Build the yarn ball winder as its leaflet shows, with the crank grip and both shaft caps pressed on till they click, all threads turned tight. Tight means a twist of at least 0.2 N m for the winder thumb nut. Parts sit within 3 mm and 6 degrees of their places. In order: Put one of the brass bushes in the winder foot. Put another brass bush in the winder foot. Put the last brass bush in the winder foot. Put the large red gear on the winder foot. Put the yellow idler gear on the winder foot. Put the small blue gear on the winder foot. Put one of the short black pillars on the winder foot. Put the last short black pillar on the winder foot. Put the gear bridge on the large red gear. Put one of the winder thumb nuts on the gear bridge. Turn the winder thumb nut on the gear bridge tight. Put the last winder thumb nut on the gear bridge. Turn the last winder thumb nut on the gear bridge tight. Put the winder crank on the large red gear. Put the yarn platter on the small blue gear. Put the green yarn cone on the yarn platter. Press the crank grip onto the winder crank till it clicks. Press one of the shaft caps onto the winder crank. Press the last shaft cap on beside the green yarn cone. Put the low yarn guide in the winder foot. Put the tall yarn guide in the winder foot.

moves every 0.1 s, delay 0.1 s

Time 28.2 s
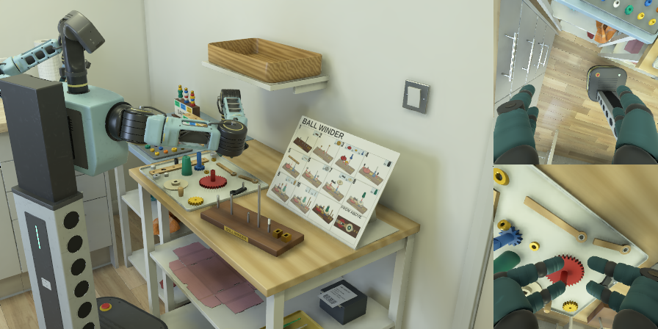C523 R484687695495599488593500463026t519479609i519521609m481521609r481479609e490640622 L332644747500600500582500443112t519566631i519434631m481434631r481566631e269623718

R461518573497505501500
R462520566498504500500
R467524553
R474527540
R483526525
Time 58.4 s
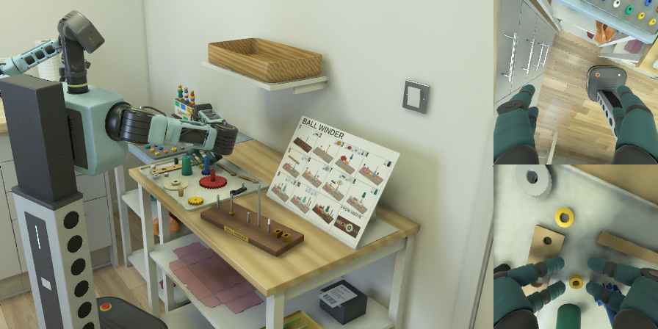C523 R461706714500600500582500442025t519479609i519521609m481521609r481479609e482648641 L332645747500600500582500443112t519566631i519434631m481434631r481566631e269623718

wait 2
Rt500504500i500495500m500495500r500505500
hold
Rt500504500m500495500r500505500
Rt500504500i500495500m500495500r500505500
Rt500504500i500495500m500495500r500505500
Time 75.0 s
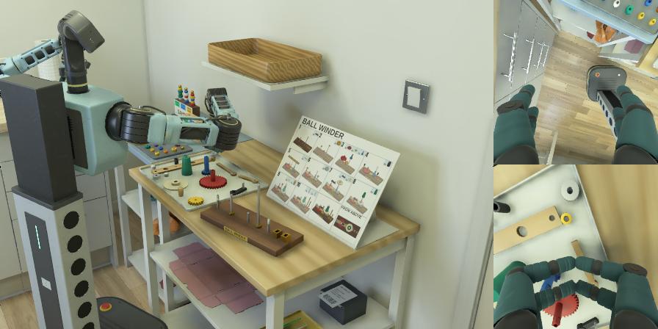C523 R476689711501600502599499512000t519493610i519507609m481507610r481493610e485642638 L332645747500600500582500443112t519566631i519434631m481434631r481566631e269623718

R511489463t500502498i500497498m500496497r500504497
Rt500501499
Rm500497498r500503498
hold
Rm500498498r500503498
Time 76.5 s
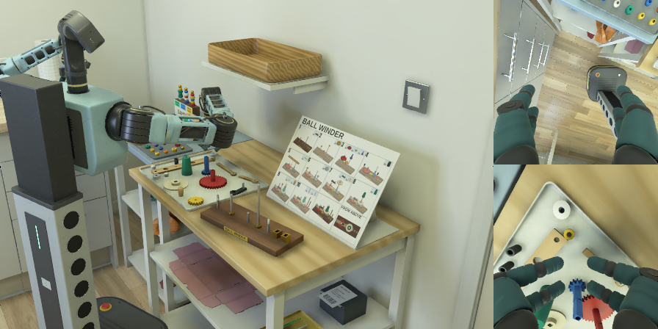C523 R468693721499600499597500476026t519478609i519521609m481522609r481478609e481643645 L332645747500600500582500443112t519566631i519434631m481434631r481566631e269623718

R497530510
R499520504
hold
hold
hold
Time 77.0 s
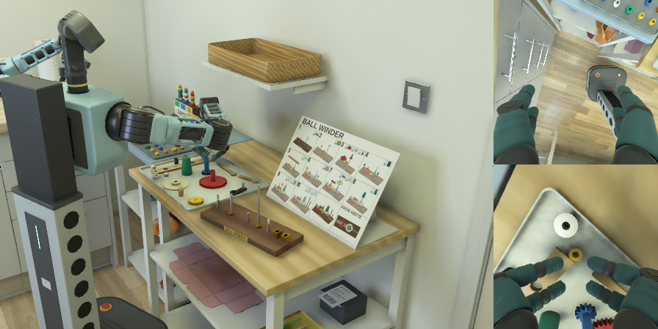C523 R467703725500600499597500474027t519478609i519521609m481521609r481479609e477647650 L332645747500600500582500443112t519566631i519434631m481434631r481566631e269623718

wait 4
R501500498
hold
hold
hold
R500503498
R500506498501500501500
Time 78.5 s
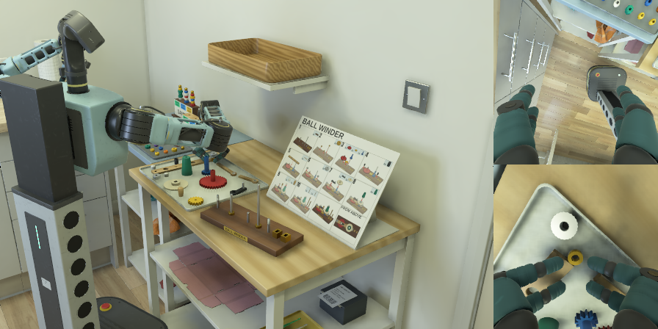C523 R467705725500600500597501474026t519479609i519521609m481521609r481479609e477648649 L332645747500600500582500443112t519566631i519434631m481434631r481566631e269623718

Rt500500501
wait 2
Rt500505501i500495500m500495500r500505500
hold
Rt500505500i500495500m500495500r500505500
Rt500505501i500495500m500495500r500505500
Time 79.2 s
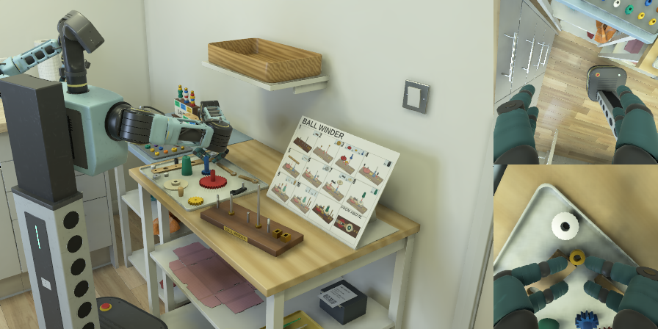C523 R467706725499600501597501474017t519484609i519518609m481517609r481483609e477648649 L332645747500600500582500443112t519566631i519434631m481434631r481566631e269623718

Rt500504501i500495500m500495500r500505500
Rt500504501i500495500m500495500r500505500
Rt500504501i500495500m500495500r500505500
Rt500504501i500495500m500495500r500505500
Rt500504501i500500499m500495500r500505500
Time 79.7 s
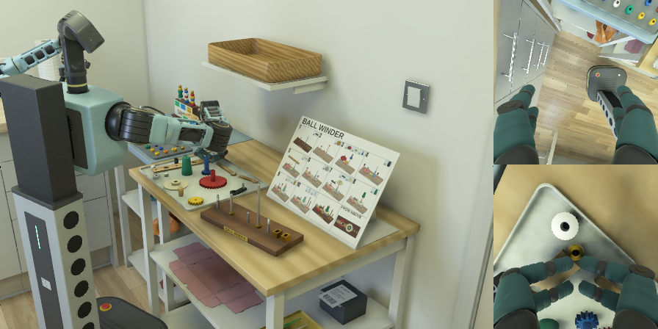C523 R467706725500600501597501474004t519491609i519511610m481510609r481490609e477648649 L332645747500600500582500443112t519566631i519434631m481434631r481566631e269623718

Rt500504500m500495500r500505500
Rt500501500i500497498m500498499r500502499
Rt500502498i500492496m500495496r500504496
Rt500503497i500489495m500492494r500507494
Ri500491495
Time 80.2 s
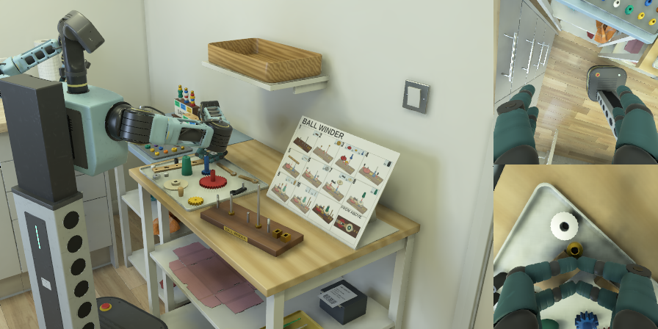C523 R467706725500600501597501474000t519495607i519508608m481506609r481494608e477649649 L332645747500600500582500443112t519566631i519434631m481434631r481566631e269623718

Ri500493496r500507495
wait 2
Rt500502499i500495497m500496496r500505496
Rt500495501i500503499m500503499r500497499
Rt500487502i500512501m500512501r500488501
Rt500485501i500515501m500515501r500485501
Rt500487501i500512501
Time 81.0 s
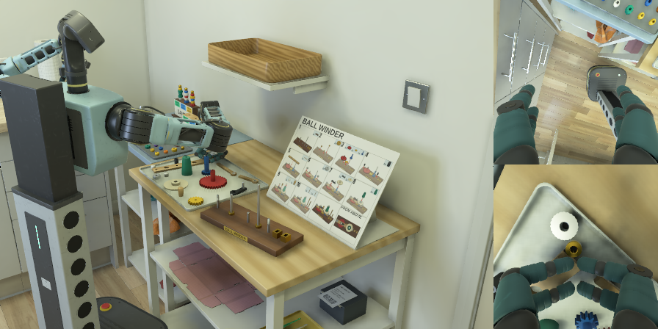C523 R467706725500600501597501474008t519488608i519512608m481512608r481488608e477648649 L332645747500600500582500443112t519566631i519434631m481434631r481566631e269623718

Rt500490501
Rt500493501
hold
R500497498t500497502
R500491498t500499502
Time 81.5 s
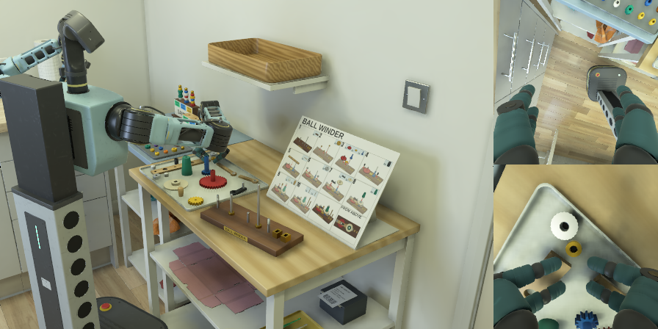C523 R467706725499600501597501474029t519476608i519521609m481521609r481479609e477648649 L332645747500600500582500443112t519566631i519434631m481434631r481566631e269623718

R501482499t500500502
R502473501t500503500
R502476501t500503499
R500490498t500503499
R499505497
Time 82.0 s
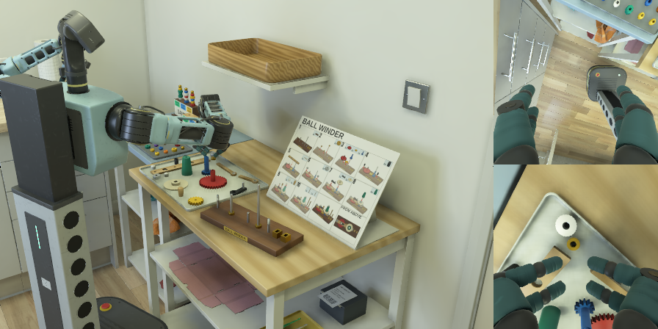C523 R467699725500600501597501474027t519478609i519521609m481521609r481479609e478646649 L332645747500600500582500443112t519566631i519434631m481434631r481566631e269623718

R499514497
R499514498
hold
R500504499
hold
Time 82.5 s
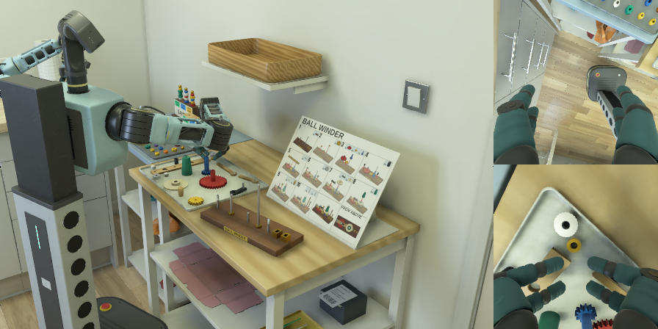C523 R467703725500600500597501474026t519479609i519521609m481521609r481479609e477647649 L332645747500600500582500443112t519566631i519434631m481434631r481566631e269623718

hold
hold
R502501502499489500500
R505502506499478499500
R506504508499471499500
R506506508500471499500
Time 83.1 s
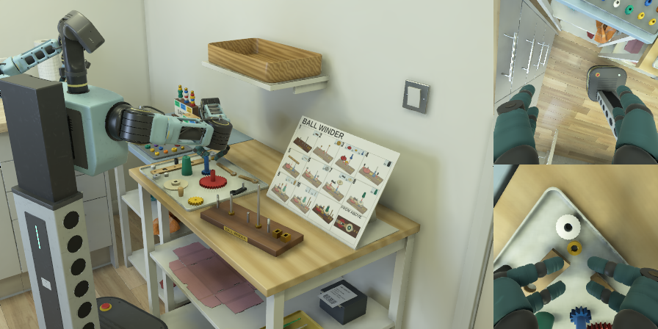C523 R468703726500600500599500486026t519479609i519521609m481521609r481479609e477647650 L332645747500600500582500443112t519566631i519434631m481434631r481566631e269623718

R504507505500479500500
R502507503
hold
hold
hold
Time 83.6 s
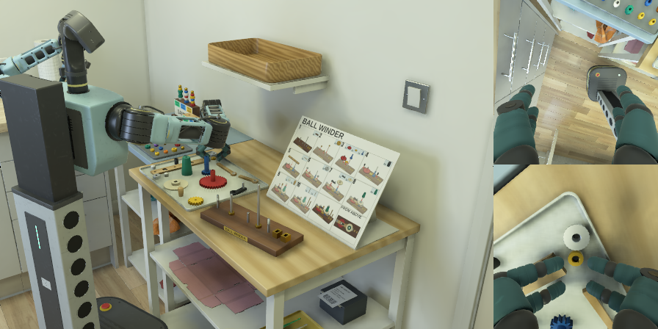C523 R469706728500600499600500508026t519479609i519521609m481521609r481479609e475647652 L332645747500600500582500443112t519566631i519434631m481434631r481566631e269623718

hold
R501502499t500505500i500495500m500495500r500505500
R501503499
Rt500505500i500495500m500495500r500505500
Rt500505500i500495500m500495500r500505500
Rt500505500i500495500m500495500r500505500
Rt500499500i500500501m500495500r500505500
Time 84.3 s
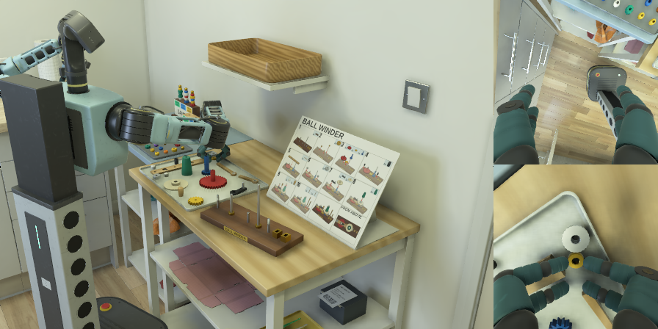C523 R469707728500600499600500508015t519485609i519516609m481516609r481484609e475647652 L332645747500600500582500443112t519566631i519434631m481434631r481566631e269623718

Rt500498500i500501500m500495500r500505500
Rm500495500r500505500
Rm500495500r500505500
Rm500495500r500505500
Ri500499500m500500499r500500499
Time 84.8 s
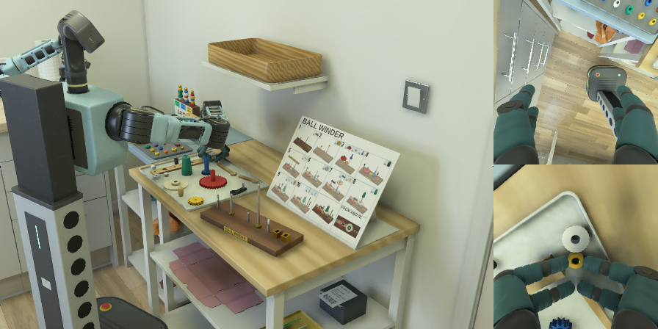C523 R469707728500600499600500508015t519484609i519516609m481509609r481492609e475647652 L332645747500600500582500443112t519566631i519434631m481434631r481566631e269623718

Rt500503499i500496498m500498498r500502498
Rt500503498i500495497m500497497
Rr500503498
Rt500502499
R500500498i500498500
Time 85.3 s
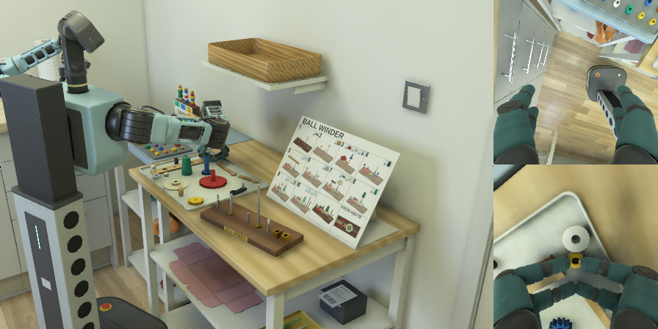C523 R469707728500600500600500508010t519487607i519513607m481506608r481493608e475647652 L332645747500600500582500443112t519566631i519434631m481434631r481566631e269623718

Ri500498500
hold
R500500499t500502500i500497499m500497498r500503498
R500496499m500496498r500504498
R501490498500501500500t500503499i500496498m500495497
R503482493500505500500t500503498i500495497r500505497
R508475484500512500500t500504497i500494496m500494496r500506496
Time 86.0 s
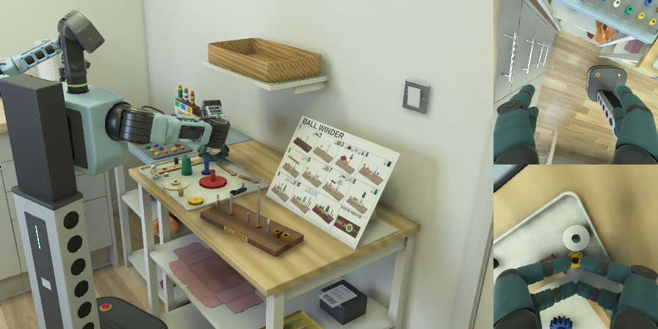C523 R469706728500600499600500508009t519487608i519513608m481506608r481494608e475647652 L332645747500600500582500443112t519566631i519434631m481434631r481566631e269623718

R515470467500525500500i500493496r500507496
R523466451500538500500m500493496
R529464436500549500500
R532465426500556500500t500505497m500493495
R531469419500560500500
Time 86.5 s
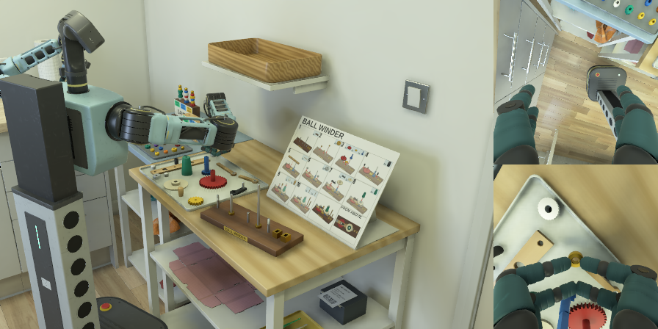C523 R476694714500600500595500469009t519487608i519513608m481506608r481494608e486643635 L332645747500600500582500443112t519566631i519434631m481434631r481566631e269623718

R529474415500561501500
R526480413499562501500
R526485412499562501500
R527491412499562501500
R529497413499562501500i500492494r500507495
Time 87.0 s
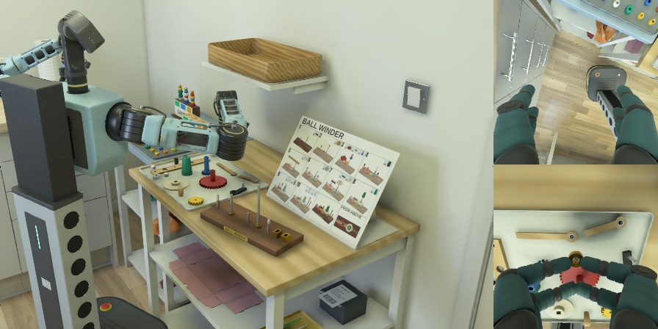C523 R486685686500600501551501414009t519488608i519513609m481506608r481494608e491639610 L332644747500600500582500443112t519566631i519434631m481434631r481566631e269623718

R531501413499562501500
R531504414499559501500
R530507416499546501500
R527509421499530501500
R522512432499516500500
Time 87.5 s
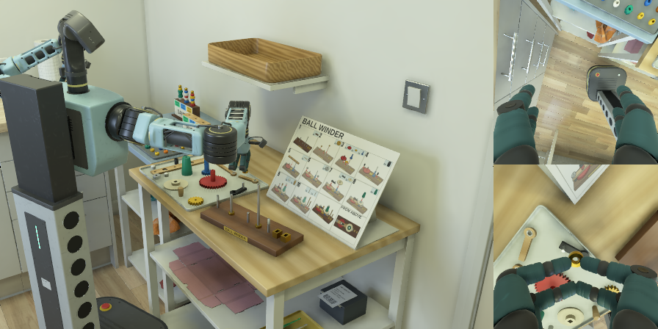C523 R497686654500600501477501403009t519488608i519513609m481506608r481495608e483628579 L332644746500600500582500443112t519566631i519434631m481434631r481566631e269623718

R518514444
R512516460
R507515474
R503511486
R502506493
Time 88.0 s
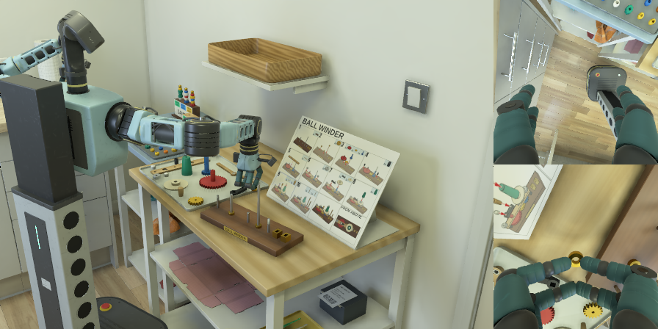C523 R504691634499600500464500407009t519488608i519513609m481506608r481495608e473619566 L332644746500600500582500443112t519566631i519434631m481434631r481566631e269623718

hold
hold
R499500499
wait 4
R498500500
hold
hold
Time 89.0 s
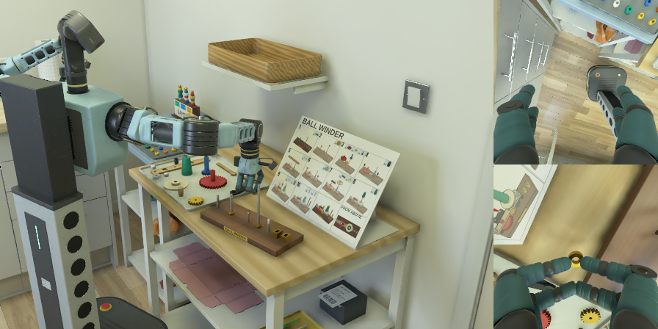C523 R505693632500600500464500407009t519488608i519513609m481506608r481495608e473619566 L332644747500600500582500443112t519566631i519434631m481434631r481566631e269623718

R499499500
hold
Rt500504498i500491493
hold
B499504502
B495514508
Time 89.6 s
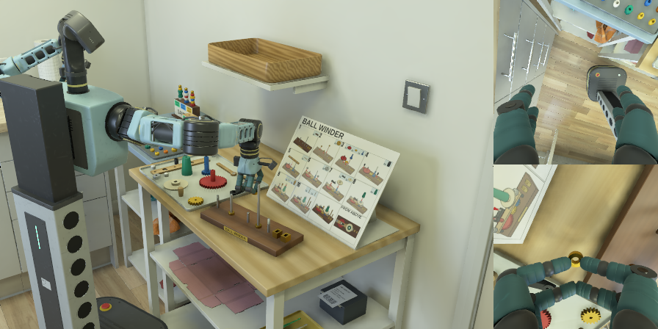C523 R505693632500600500464500407009t519487609i519512608m481506608r481495608e473619566 L332644747500600500582500443112t519566631i519434631m481434631r481566631e269623718

B489529516
B484542523
Ri500493495 B481552528
B479555530
B480554530
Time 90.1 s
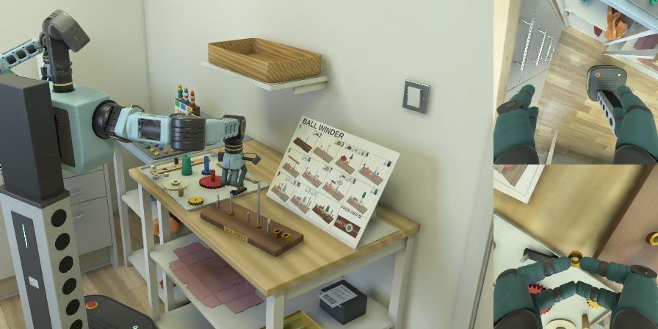C523 R488693645500600500469500405009t519487609i519512608m481506608r481495608e460619576 L309644748500600500585500448112t519566631i519434631m481434631r481566631e248623716

B482546526
B487534519
B493519511
hold
hold
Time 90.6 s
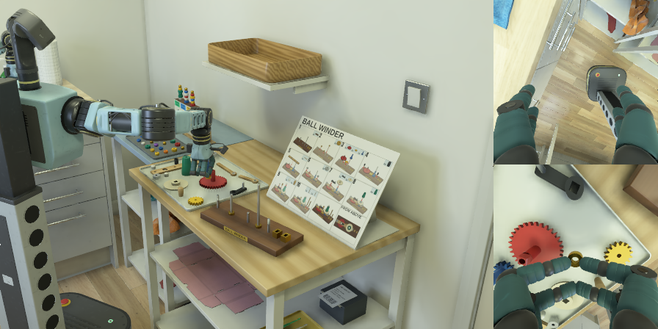C523 R464692660500600500477500403009t519487609i519512608m481506608r481495608e443619590 L277645749501600500589499455112t519566631i519434631m481434631r481566631e220623712

hold
hold
hold
hold
hold
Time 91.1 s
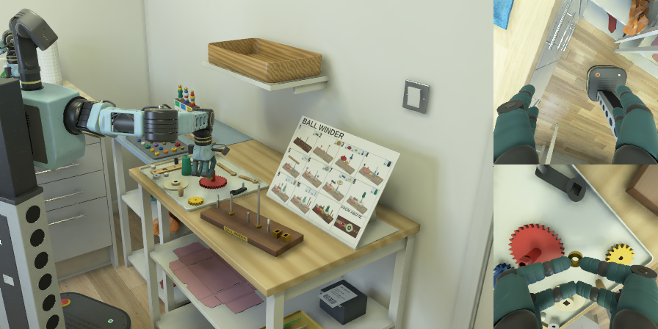C523 R465693660500600500477500403009t519487609i519512608m481506608r481495608e443619590 L278644749500600500589500455112t519566631i519434631m481434631r481566631e220623712

Rt500505496i500493496
hold
hold
hold
R505494491
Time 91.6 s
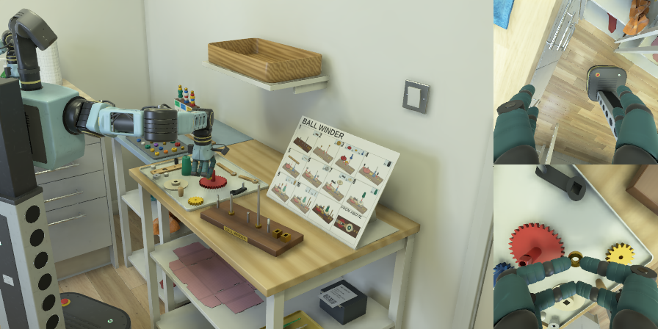C523 R465693660500600500477500403009t519487609i519513608m481506608r481495608e443619590 L278644749500600500589500455112t519566631i519434631m481434631r481566631e220623712

R512489482500502500500
R524482467500510500500
R535477454500519500500
R543473443500529500500
R547471436500537500500
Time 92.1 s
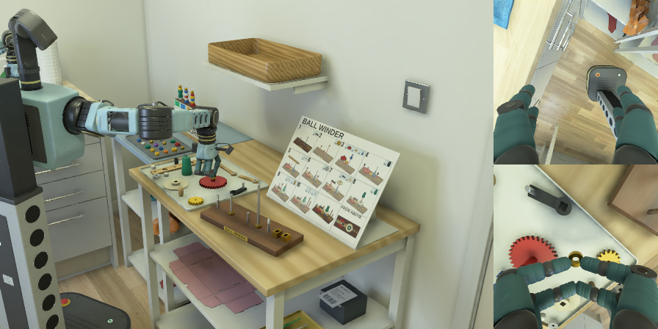C523 R471689653500600500470500405009t519488608i519513609m481506608r481495608e439616586 L278644749500600500589500455112t519566631i519434631m481434631r481566631e220623712

R547472432500541500500e479489482
R545476428500542499500
R542485427499542499500
R539494428499540499500
R535502435499536500500
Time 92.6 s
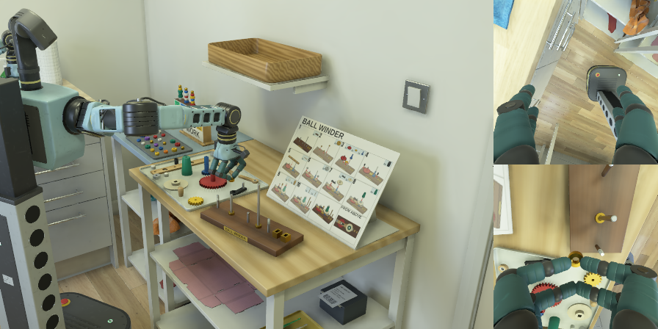C523 R490679625500600501424500435009t519488608i519513609m481506608r481495608e431610578 L278644749500600500589500455112t519566631i519434631m481434631r481566631e220623712

R530508444499531500500
R523513457499524499500
R516516468499519499500
R510517479499513499500
R506516487499508499500
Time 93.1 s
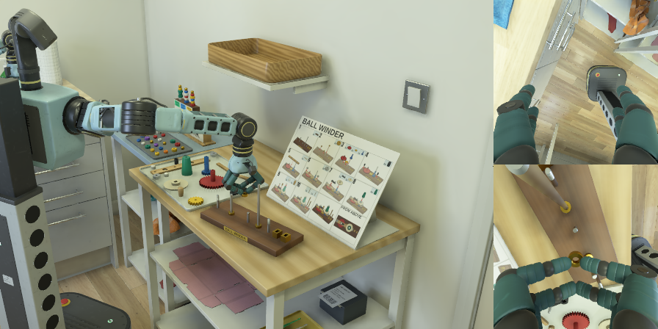C523 R500682608500600501407500464009t519488608i519513609m481506608r481495608e431611579 L278644749500600500589500455112t519566631i519434631m481434631r481566631e220623712

hold
R501506497
R500503499500501500500
hold
R499500500
